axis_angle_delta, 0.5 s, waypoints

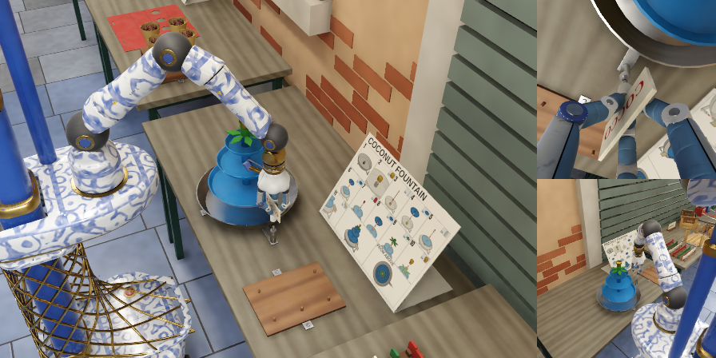R 485 -263 874, 0 -1 -100, 100 0 0, 0, tips 0 -9 147, 6 4 146, -5 4 146. Base. Camera -23 -1359 2046, 31 69 -66, 91 -41 0

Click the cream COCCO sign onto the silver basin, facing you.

position: 0.0 0.0 -1.9; rotation: -0.51 0.82 -0.27 0.9; gripper: 1.9; thumb: 0.0 2.3 -1.4; index: -2.0 -1.7 -1.8; middle: 2.1 -1.8 -1.8
base: 0.0 0.0 0.0
